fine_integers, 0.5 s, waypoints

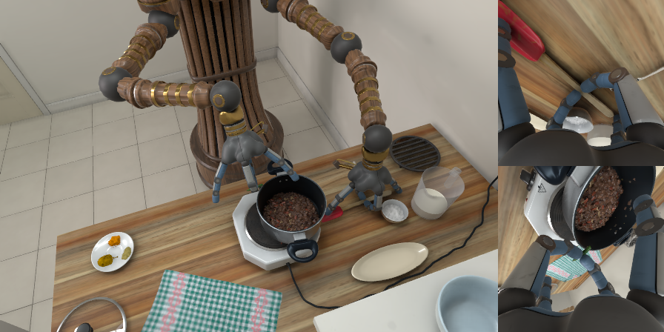R 906 -130 206, 49 7 -87, 86 -19 47, 1, tips 0 -10 162, 121 0 175, 0 11 162, -121 0 174. L 960 239 6, 14 -1 -99, -99 0 -14, 7, tips 0 13 161, 139 -1 163, 0 -13 161, -133 -1 168. Camera 1453 -260 1004, -62 13 -78, 30 95 -8
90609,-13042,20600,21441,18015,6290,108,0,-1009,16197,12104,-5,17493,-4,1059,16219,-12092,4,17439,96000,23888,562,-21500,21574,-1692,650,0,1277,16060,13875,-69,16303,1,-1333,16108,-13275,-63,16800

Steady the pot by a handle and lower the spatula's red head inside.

95035,-3362,21102,17923,19894,6894,8,0,-799,16012,12096,-5,17500,-2,688,15971,-12127,3,17492,95044,25319,4040,-21151,21703,-1903,0,0,601,15725,12493,-26,17230,1,-314,15414,-12041,-20,17479
